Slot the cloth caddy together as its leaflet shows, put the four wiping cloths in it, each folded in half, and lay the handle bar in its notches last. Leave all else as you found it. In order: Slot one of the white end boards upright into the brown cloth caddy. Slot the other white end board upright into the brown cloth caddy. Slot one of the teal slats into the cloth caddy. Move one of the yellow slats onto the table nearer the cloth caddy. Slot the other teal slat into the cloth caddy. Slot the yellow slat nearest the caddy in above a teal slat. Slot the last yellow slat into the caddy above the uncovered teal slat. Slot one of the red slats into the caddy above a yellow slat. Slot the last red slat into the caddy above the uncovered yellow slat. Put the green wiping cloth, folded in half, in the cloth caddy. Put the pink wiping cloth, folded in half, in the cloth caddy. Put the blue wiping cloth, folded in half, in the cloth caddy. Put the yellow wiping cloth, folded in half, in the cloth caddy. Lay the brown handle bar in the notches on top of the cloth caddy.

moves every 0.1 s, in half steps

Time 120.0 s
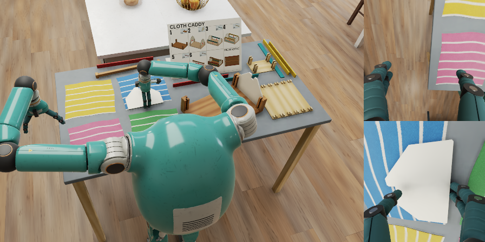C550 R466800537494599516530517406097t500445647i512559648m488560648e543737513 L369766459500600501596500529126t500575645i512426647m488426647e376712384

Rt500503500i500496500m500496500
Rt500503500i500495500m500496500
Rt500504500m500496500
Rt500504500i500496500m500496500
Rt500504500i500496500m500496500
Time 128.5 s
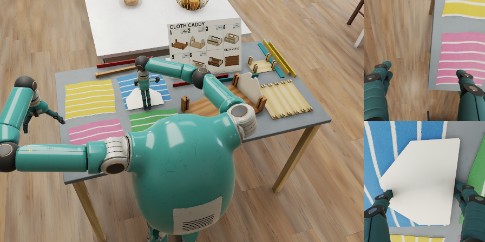C550 R466803538499600500530501405126t500426645i512572646m488572647e536738509 L369766459500600501596500529126t500575645i512426647m488426647e376712384

Rt500501500
R500498500t500502501
R499498503497500499500
hold
hold
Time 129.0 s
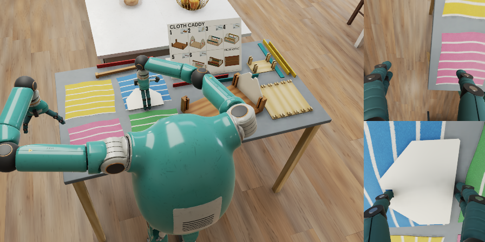C550 R466803537500600499530499405126t500427645i512572646m488572647e535738509 L369766459500600501596500529126t500575645i512426647m488426647e376712384

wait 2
R499500503498498501500
hold
R499500503497500499500
R499500503497500499500
R498502501497500499500
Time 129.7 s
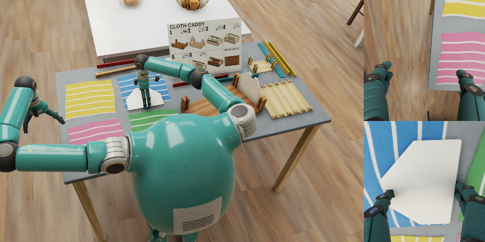C550 R466803538500600497531497405126t500428646i512572646m488572647e534738508 L369766459500600501596500529126t500575645i512426647m488426647e376712384

Rt500499500
R500500500
hold
hold
hold
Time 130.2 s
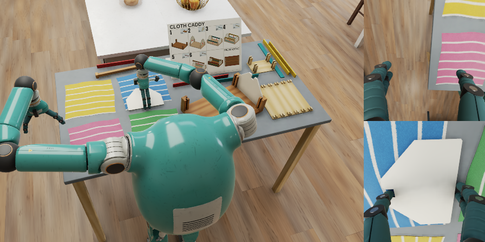C550 R466803538500600496530496405126t500427646i512572646m488572647e533738508 L369766459500600501596500529126t500575645i512426647m488426647e376712384

hold
hold
R500504500
R500510500
R500512500t500499499
R500512500
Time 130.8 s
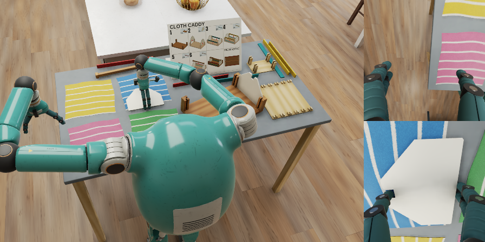C550 R465804538500600497530497405126t500427645i512572646m488572646e533738508 L369766458500600501596500529126t500575645i512426647m488426647e376712384

R500514500
hold
R500514500
hold
R501514502i500499501
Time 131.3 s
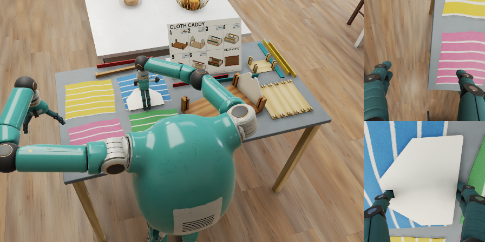C550 R465804538500600499530499405126t500427645i512573646m488573646e534739508 L369766458500600501596500529126t500575645i512426647m488426647e376712384

Rt500500501m500499501
hold
hold
Ri500498500m500498500
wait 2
R500516500493498499500t500499500i500498501
Rm500498501
Rt500504500i500493501m500493501
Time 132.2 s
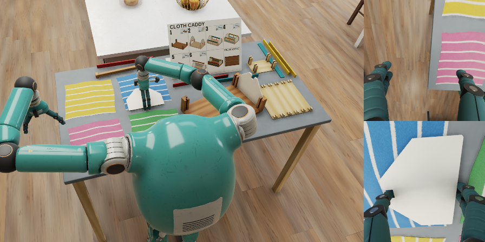C550 R465804538499600499530499405126t500427646i512573646m488572646e534739508 L369766458500600501596500529126t500575645i512426647m488426647e376712384

Ri500494500
Rt500505500
R500514500t500503501i500497501m500498501
Rt500508503i500494502m500494502
Rt500512504i500491503m500490503
Rt500514504i500489503m500489503
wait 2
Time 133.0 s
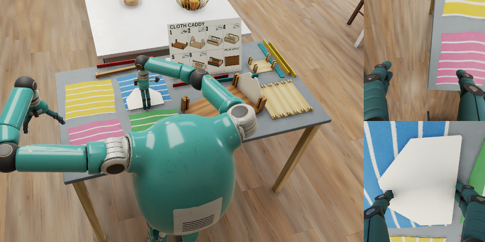C550 R465804538499600498530499405124t500428645i512569646m488569647e534739508 L369766458500600501596500529126t500575645i512426647m488426647e376712384

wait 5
R501514497495498498500
R501514497497498499500
R503512497499498498500
R503510497500498500500
R503508497503498501500
R503508497504498500500
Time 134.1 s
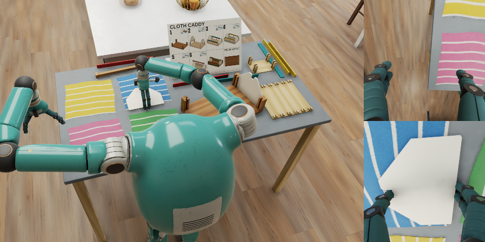C550 R465804538499600499530500405123t500429645i512569646m488569647e535739509 L369766459500600501596500529126t500575645i512426647m488426647e376712384

R503506497507498501500
R503506497507500501500
R504506498507500501500t500507502i500495501m500494501
R502508499507498501500
R501508502507500501500t500504501i500495501m500494501
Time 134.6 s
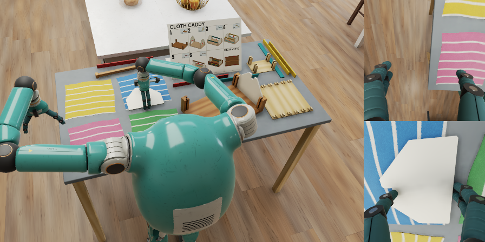C550 R465803537497600504531505405113t500436647i512566647m488566647e538739510 L369766458500600501596500529126t500575645i512426647m488426647e376712384

R503508501507500501500t500505501i500493502m500493502
R503506501508500503500t500506501i500492502m500492502
Rt500506501i500491502m500491502
Rt500503500
Rt500492497i500500499m500500499
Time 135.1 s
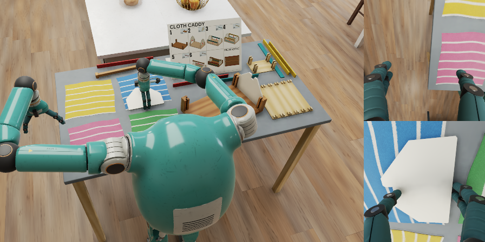C550 R466802537496600507530508405104t500443648i512565647m488565647e540738511 L369766458500600501596500529126t500575645i512426647m488426647e376712384

R499500503500500500500
hold
hold
Rt500499500
hold
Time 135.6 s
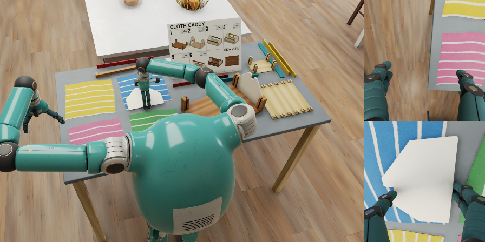C550 R465802537496600507530508405114t500434645i512565646m488565646e539738511 L369766459500600501596500529126t500575645i512426647m488426647e376712384

L500500500
R500498500 L502498504
R501494497503500501500i500500501 L507498510501500502500
R502492495507500501500 L517502523
R503494492510500502500 L525506537501500502500
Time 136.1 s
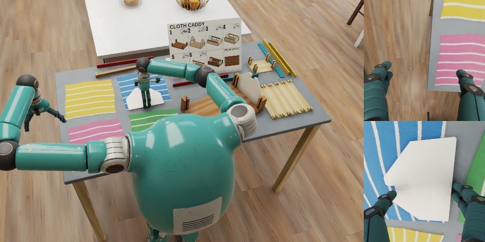C550 R466801537496599510530511405114t500434645i512566647m488565646e541738512 L371766461499600501596501529126t500575645i512426647m488426647e376713386

R503494488512500503500 L533508551502500504500
R504490485515500504500 L539510559502500504500
R506488484518500505500 L540510561502500504500
R506488484519500505500 L540510561502500506500
R506488484519500505500 L540508561e503520566
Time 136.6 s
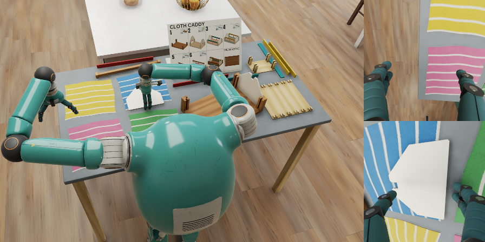C550 R467797534491596525529527408114t500434645i512565647m488565646e547737514 L380768477495600503596504529126t500575645i512426647m488426647e373727403

R504488485518500505500 L540508561502498504500e506512565
R505490487518500505500 L539510559502498504500e510512563
R504490489519500505500 L539510559502500504500e512506562
R503494488518500505500 L540510561502500506500e514508564
R502494490518500505500 L540510561e516504563
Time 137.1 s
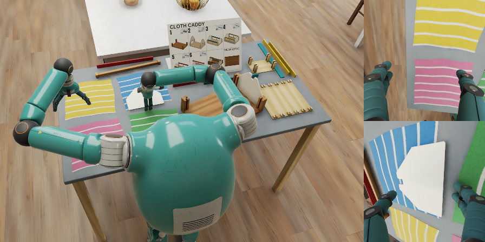C550 R468794531486590541527543414114t500434645i512565647m488565646e551736515 L390770492491600504595507529126t500575645i512426647m488426647e376729422

R503492492519500505500 L540508561503500503500e520498561
R503494492519500505500 L537510560502500506500
R502492490518500505500 L539510559502500506500
R502494490518500505500 L539510559502500504500
R503494492519500505500 L540508561502500504500
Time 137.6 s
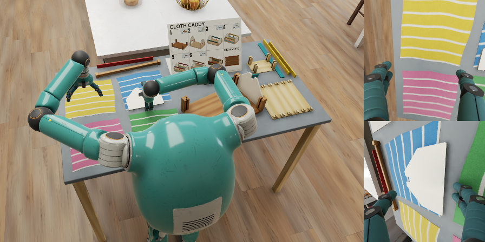C550 R469792529481581556524559423114t500434645i512565647m488565646e552736515 L400772509487599506595511530126t500575645i512426647m488426647e383731440

R503494492519500505500 L540508561502500506500
R502494490518500505500 L539510559504500505500
R502494490518500505500 L539510559503500503500
R502496490519500505500 L539510559502500504500
R502498490520500507500 L539510559502500506500
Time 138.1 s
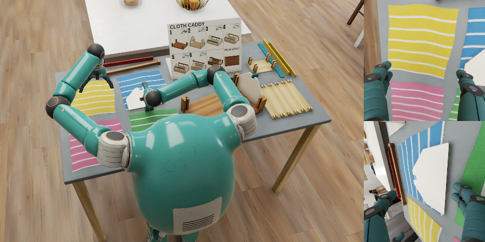C550 R469789527477566571520575437114t500434645i512565647m488565646e551737515 L412775528483598507594514530126t500575645i512426647m488426647e395733456

R504498489518500507500 L539510559502500506500
R504498489518500505500 L541512559502500504500
R502498490519500505500 L543518553503500503500
R502498488519500505500 L542528547
R504498489519500505500 L544534542
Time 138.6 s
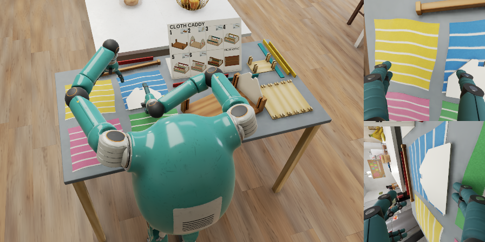C550 R470788524474553581516585450114t500434645i512565647m488565646e549740514 L422779542479597508594517530126t500575645i512426647m488426647e410733469

R504498489519500505500 L546536541
R502498490518500505500 L548540540
R502498490516500506500 L544538537
R501500493513500505500 L538532534
R502500495510500502500 L530524524
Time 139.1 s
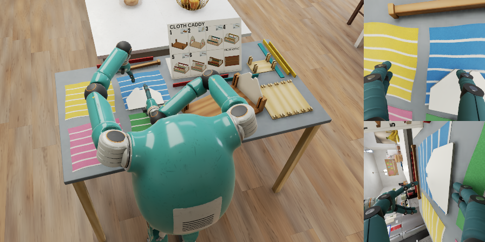C550 R471787522471536589510593466114t500434645i512565647m488565646e546743512 L435789554479597509594517531126t500575645i512426647m488426647e426736477

L517514514
R500500500502502499500 L508506508
hold
R500500500500500500500 L500502500
hold
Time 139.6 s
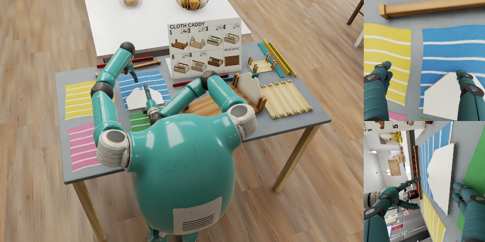C550 R471787521471533590510594468114t500434645i512565647m488565646e545743512 L437791556479597509594517531126t500575645i512426647m488426647e431736479

hold
hold
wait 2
L500504500
L500508500
hold
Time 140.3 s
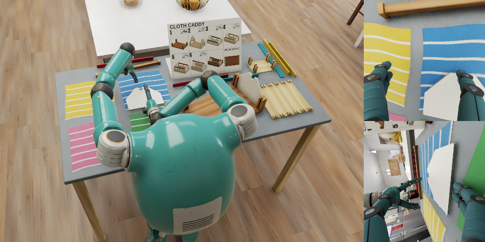C550 R471787521471534590510594468114t500434645i512565647m488565646e545743512 L437793556479597509594517531126t500575645i512426647m488426647e431736478

L499502498
hold
L500500500
hold
hold
L500502500
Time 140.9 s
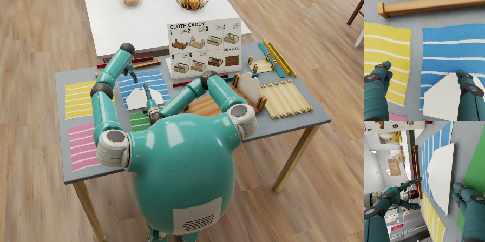C550 R471787521471534590510594468114t500434645i512565647m488565646e545743512 L437793556479597509594517531126t500575645i512426647m488426647e431736478

L499506498498500501500
R500502500 L499510498498498501500
L499514498497498499500
R497502499 L497518497497498499500
R497504499 L497518497
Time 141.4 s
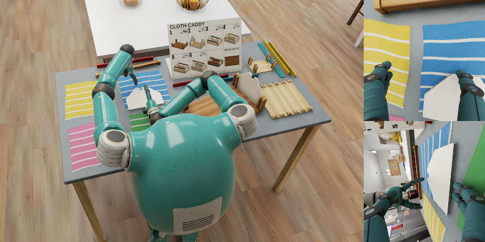C550 R471787521471534590510594468114t500434645i512565647m488565646e545743512 L437796556480598507593517531126t500575645i512426647m488426647e432737479

R498504501501498502500 L498518496498498501500
R500502500 L498516496
L499514498
R500502500 L500508500
L500504500
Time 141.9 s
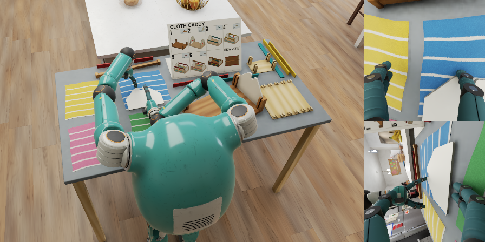C550 R471788521470533590509594468114t500434645i512565647m488565646e545744512 L436799555479598506593518532126t500575645i512426647m488426647e433739478

Le500492500
hold
hold
hold
hold
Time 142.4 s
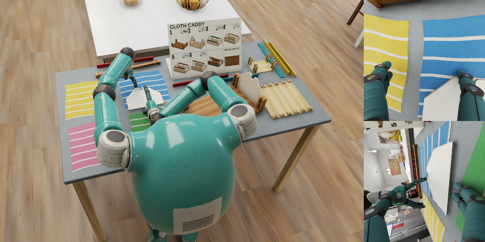C550 R471788521470533590509594468114t500434645i512565647m488565646e546744512 L437800555479598506593518532126t500575645i512426647m488426647e433738478

hold
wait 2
R500504500
R500506500
R500506500
R500504500
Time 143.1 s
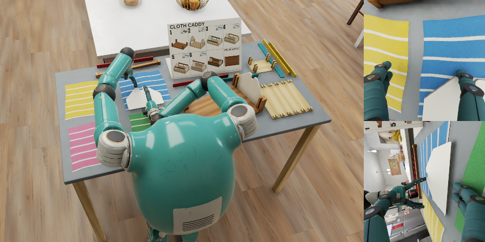C550 R471789521470533590509594468114t500434645i512565647m488565646e545744511 L436800555479598506593518532126t500575645i512426647m488426647e433738478

R500504500
R500506500i500501499
Rm500501500
Rm500502500
Rm500503500
R499502503502500499500i500504499m500504500
Ri500505499
Rm500505499
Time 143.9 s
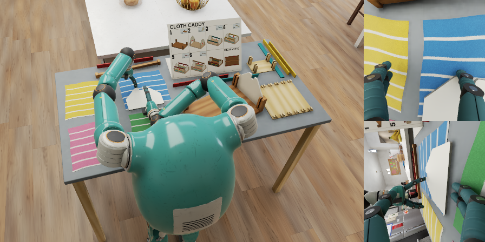C550 R471789521470533590510594468112t500434646i512563647m488563647e545744511 L437800555479598506593518532126t500575645i512426647m488426647e433738478

Ri500505499
Ri500505499
Ri500506499m500505498
Rm500506498 L500500500
L501500497497500499500
Ri500506498
Rm500506498 L502500495497502497500
Ri500506498 L501500493495500498500
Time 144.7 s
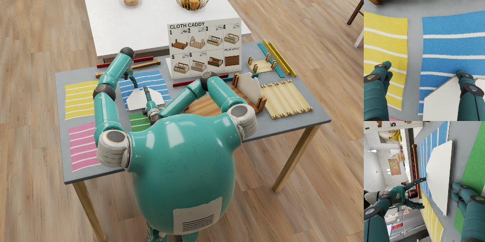C550 R471789521470533590510594469113t500434646i512564647m488564647e545744511 L437800554481598504593517531126t500575645i512426647m488426647e433738478

L500500491495500498500
Rm500506498 L503500492495500498500
Ri500507498m500507498 L502500490495500498500
L503500492495500498500
L501502493496500500500
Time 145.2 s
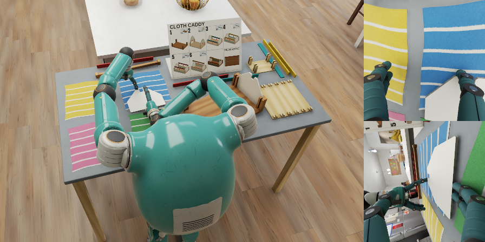C550 R471789521470533590510594469113t500434646i512564647m488564647e545744511 L438800551482598499594517531126t500575645i512426647m488426647e433738479

L502500495496502500500
hold
hold
L500500500
Ri500507498 L500500500500500500500
Rm500507498
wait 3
Rm500508498 L501502502498500501500
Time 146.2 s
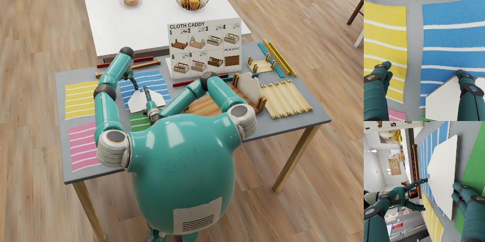C550 R471789521470533590510594469113t500434646i512565647m488565646e545744511 L438800550483598498594517530126t500575645i512426647m488426647e433738479

L501504502497500499500
Ri500507498 L501504502497500499500
Ri500507498 L499504503496500500500
hold
L501504502
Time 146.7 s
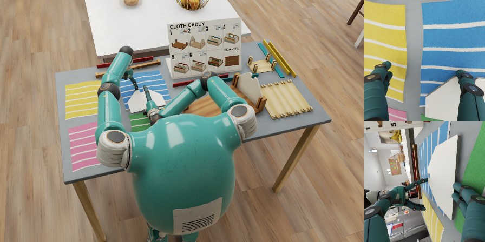C550 R471789521470533590509595469114t500434645i512565647m488565647e545744511 L438800551484599495594517530126t500575645i512426647m488426647e437737480

R500506500 L501504502
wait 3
L501506502
hold
L500508500
Lt500501500
hold
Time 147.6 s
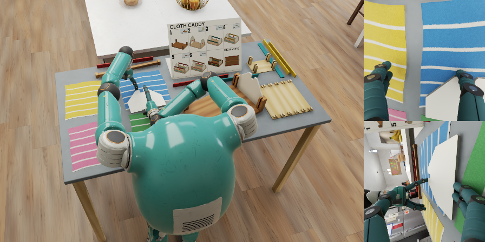C550 R471789521470532590509595469114t500434645i512565647m488565647e545744511 L438800551484599495594517530126t500575646i512426647m488426647e437737480

L501508502
Rm500507499
hold
hold
Rm500507498 Lt500502499
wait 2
Rm500507497
hold
Ri500506499 Lt500502499
L502508499
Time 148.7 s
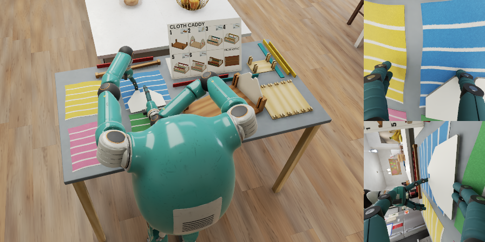C550 R471789521470532590510595469114t500434645i512565647m488565647e545744511 L438800551484599495594516529126t500575646i512426647m488426647e438737480

hold
Ri500506498 L503508497
hold
L502508495
L504508494
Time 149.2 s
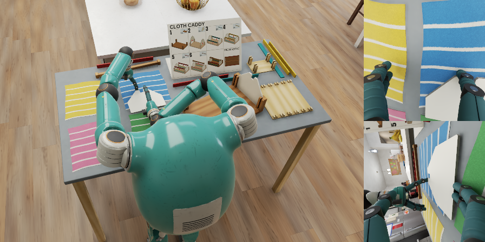C550 R471789521470533590510595469114t500434645i512565647m488565647e545744511 L438800550484599496594516530126t500575645i512426647m488426647e436738479

L504508494
L504506494
L504506494
L504508494
L504508494
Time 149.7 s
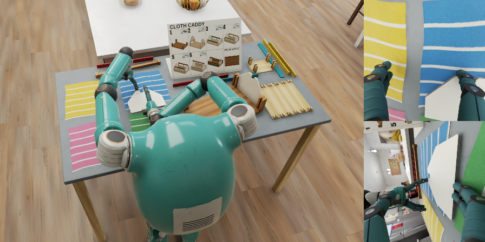C550 R471789521470533590510594469114t500434645i512565647m488565647e545744511 L438800550484599496594517531126t500576645i512426647m488426647e434738479

Lt500501500
L504508494
hold
hold
hold
L505506496494504501500
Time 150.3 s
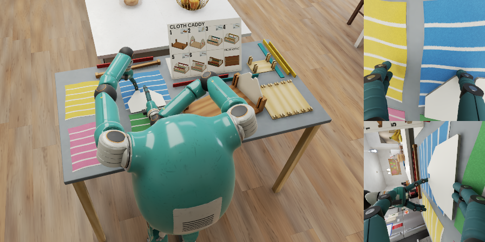C550 R471789521470533590510594469114t500434645i512565647m488565647e545744511 L438800550484599496593517532126t500576645i512426647m488426647e434738479

L505502496491504500500t500501500
L505500496491504500500t500499500
L504498498491504500500
L504496498491504500500
L503494497493504499500
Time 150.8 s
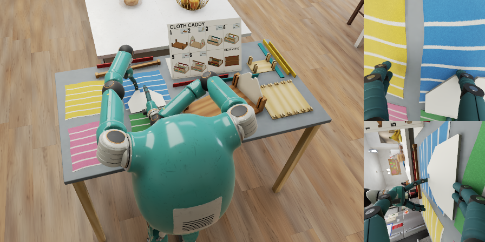C550 R471789521470533590510594469114t500434645i512565647m488565646e545744511 L438799550485598490594517531126t500575645i512426647m488426647e443735481

L500494496493504499500
Rm500506498 L500494496t500501500
Ri500505498
hold
hold
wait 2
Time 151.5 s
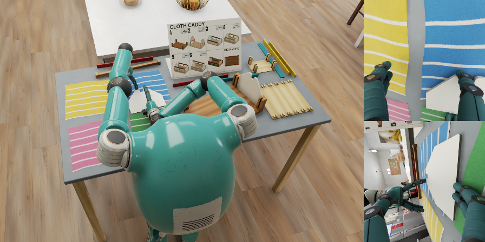C550 R471789521470533590510594469114t500434645i512565646m488566646e545744511 L438798549486598488594517530126t500575646i512426647m488426647e450732482

Rm500505499 L504498498e488504498
L505492496e471506499
L504488494e465504495
Ri500505499 L502482495e468500496
L503480492e472500497
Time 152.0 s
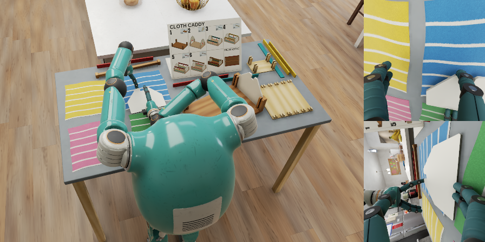C550 R471789521470533590510594469114t500434645i512565646m488566646e545744512 L438794549486598488594518530126t500575646i512426647m488426647e444732482

L505482491
L503480492
L505482491
L504480489
L504482489
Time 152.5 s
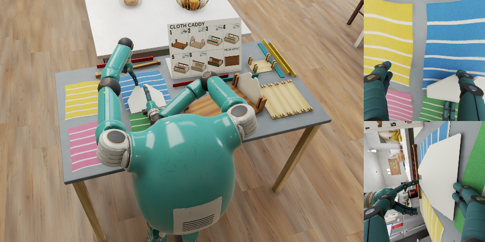C550 R471789521470533590510594468114t500434645i512565646m488566646e545744511 L439788548486598488594517530126t500576645i512426647m488426647e438731481

L503484488t500499500
Rm500504499 L505484487
Ri500504499 L505484487
L505484487
L505484487
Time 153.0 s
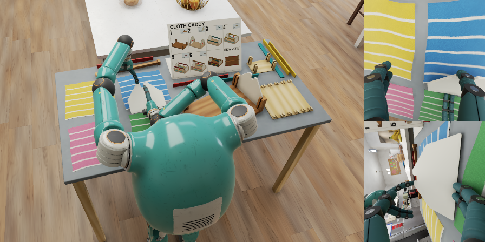C550 R471789521470533590510594468114t500434645i512565647m488565647e545744511 L440784546486598488594517530126t500576645i512426647m488426647e432730480

L505484487
L504486485t500498501
L504486485
L504486485
L506488484t500497501
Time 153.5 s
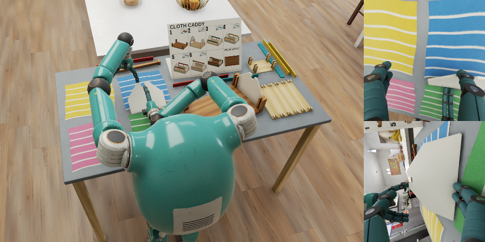C550 R471789521470533590510594468114t500434645i512565647m488565647e545744511 L441778543486598488594517530126t500576645i512426647m488426647e428730478

L505492487e488492497
L504496489e490490498
L503500492t500497501e495494498
Rm500504499
hold
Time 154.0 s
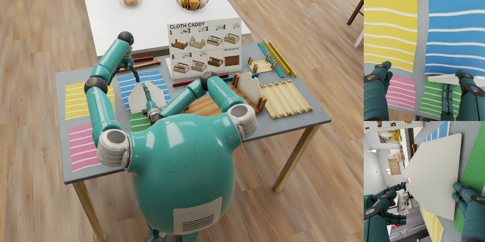C550 R471789521470533590510594468114t500434645i512565647m488565647e545744511 L442776541487598488594516530126t500575645i512426647m488426647e426728478

hold
L501502493499504503500
L502498490
L503494486502504504500e482492495
R500506500503500501500i500505499 L505492482e477488492
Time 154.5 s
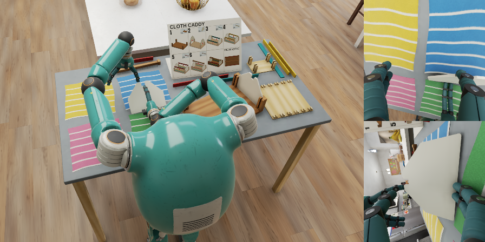C550 R471789521470533590510594468114t500434645i512565647m488565647e545744511 L442774540486598490594517530126t500575645i512426647m488426647e423727477

L507492482502504504500e479488492
R500506500505500502500 L507492482502502504500t500498501e479490492
R500504500 L507492480502502504500t500498502e478490490
R500504500505502502500 L505494481502504504500e481490491
R500504500505502502500m500505499 L507492480502504504500e483488490
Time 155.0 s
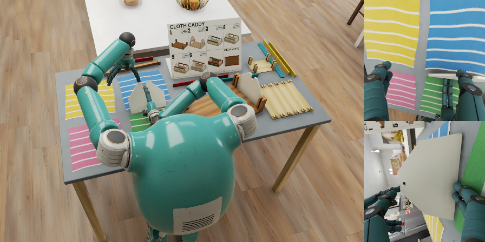C550 R471789521470530591509595471114t500434645i512565647m488565647e545745511 L443770535485599494594517531126t500576646i512426647m488426647e417724474

R500506500505500502500 L507494480502504504500t500497501e483488490
R500506500505500502500 L507494480503502503500e483486490
R501506502505500502500 L507496480504502505500e485486491
R501506502505500502500 L507496480e488484492
R501506502 L505496481502502504500e488484492
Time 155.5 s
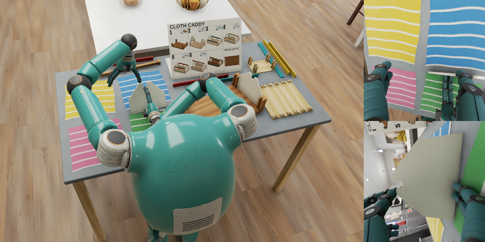C550 R471789520469526591508596475114t500434645i512565647m488565647e544745511 L445767530483599499593517531126t500575646i512426647m488426647e412719471

R501506502505502502500 L507498480502502504500t500497501e488486492
Ri500506498 L506498478502502504500e488484492
R499506503504500500500 L506498478502502504500
R499504503504500500500m500505498 L505500481502502506500
L504500485502502504500t500496501
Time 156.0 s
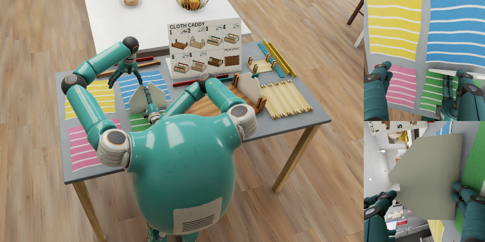C550 R471789519470524592507597477114t500434645i512565647m488565647e543746510 L447765525481598503593517532126t500575646i512426647m488426647e408716468

L503502488
L501504493499502503500
hold
Lt500497501
Ri500505498
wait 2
R502504504t500508500i500493500m500492500
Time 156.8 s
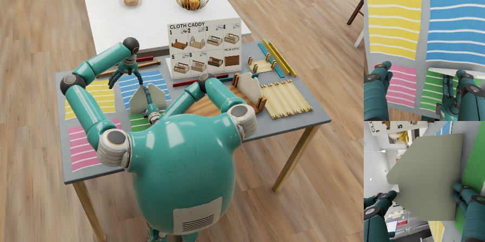C550 R471789519470524592507597477114t500434645i512565646m488565646e543746510 L448765524481598504594516531126t500575645i512426647m488426647e408716468

R506500504500502500500t500512500i500487500m500487500
R511492504496504502500i500487500m500487500
R516482506494506502500t500507500i500487500m500486501
R520480507487504501500t500504500i500487501m500486501
R520480507481500502500t500504500i500487500m500487500
